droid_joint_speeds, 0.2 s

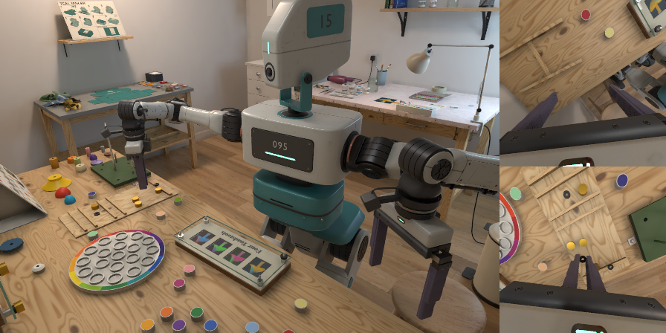R joints 101 96 -83 120 -82 106 69, 306 -448 70, 0 0 -100, -70 -71 0, 16. L joints 139 80 -115 114 -72 107 0, 346 394 126, -1 -1 -100, -58 -82 1, 128. Torso joints 196. Base. Camera 907 479 617, -71 -55 -43, -60 80 -3

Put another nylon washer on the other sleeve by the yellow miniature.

[0.02, -0.65, 0.19, 0.02, 0.24, 0.11, 0.73, 0.93, 0.00, 0.00, 0.00, 0.00, 0.00, 0.00, 0.00, 0.00, 0.000, 0.000, 0.000, 0.00]
